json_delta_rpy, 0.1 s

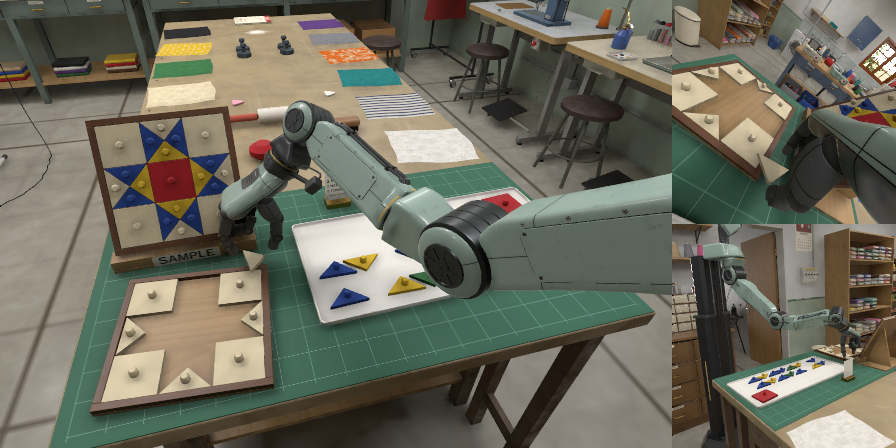R 771 18 51, 0 1 -100, 56 83 1, 36, tips 19 18 148, 19 93 150, 8 52 89, -14 49 80. Base. Camera 245 339 583, 53 -57 -63, -73 -69 0

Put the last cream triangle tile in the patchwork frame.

{"arm": {"position": {"x": 0.3, "y": 0.0, "z": -5.7}, "rotation": {"roll": 0.7, "pitch": -0.8, "yaw": 0.0}}}
